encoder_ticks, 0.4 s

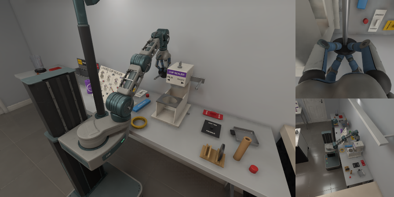R joints -64 -25 41 29 0 95 -47, 138 673 306, 0 26 -97, -73 66 18, 18, tips 0 -26 157, 25 0 157, 0 11 158, -11 0 158. Torso joints 592. Base. Camera 558 -281 647, -44 74 -52, 85 52 2
1317,1761,2518,2374,2049,3130,1510,18,0,-26,157,25,0,157,0,11,158,-11,0,158,592,0,0,2048

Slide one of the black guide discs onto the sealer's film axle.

1302,1780,2486,2348,2067,3194,1473,70,0,-51,157,50,0,157,0,46,157,-46,0,157,592,0,0,2048
